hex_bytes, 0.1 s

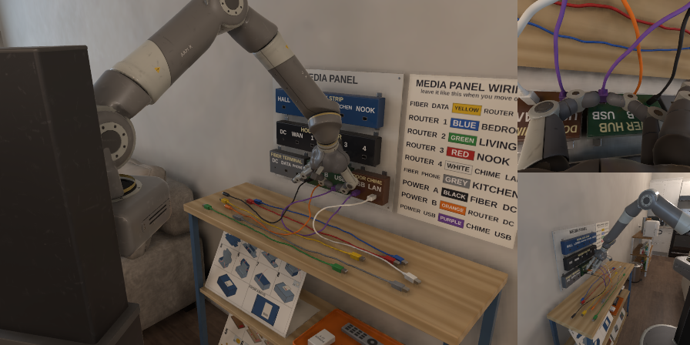R 225 464 1178, 20 89 41, -78 -11 62, 10, tips 0 -18 158, 30 126 156, 0 15 160, -30 124 157. Base. Camera 582, -1 33 95, 100 3 0

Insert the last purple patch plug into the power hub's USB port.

7ED7F681F800800800FFF800800800800800800800800800800800800800800800
